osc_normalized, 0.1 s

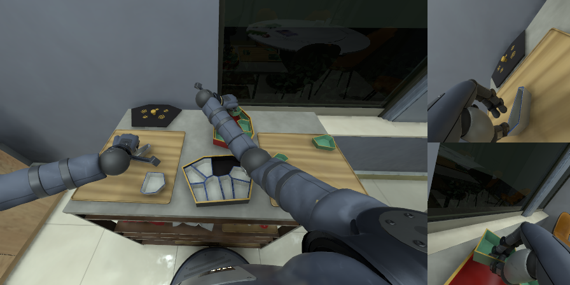R 723 -268 886, 27 -26 -93, 22 -92 32, 0, tips 15 39 124, 25 51 126, 6 54 125, -10 43 56, -22 41 51. L 582 192 875, 34 30 -89, -93 23 -28, 14, tips 15 -33 124, 24 -61 125, 7 -61 126, -10 -40 66, -22 -39 59. Base. Head -16 49. Camera 125 -21 1370, 63 -18 -75, -27 -96 0

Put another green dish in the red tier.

[0.000, 0.000, 0.000, 0.000, 0.000, 0.000, 1.00, 0.000, 0.000, 0.000, 0.000, 0.000, 0.000, 0.000, 0.000, 0.000, 0.000, 0.000, 0.000, 0.000, 0.000, 0.000, 0.002, 0.007, -0.001, 0.000, 0.000, 0.000, 0.71, 0.000, 0.000, 0.000, 0.000, 0.000, 0.000, 0.000, 0.000, 0.000, 0.000, 0.000, 0.000, 0.000, 0.000, 0.000, 0.000, 0.000, 0.000, 0.000, 0.000]
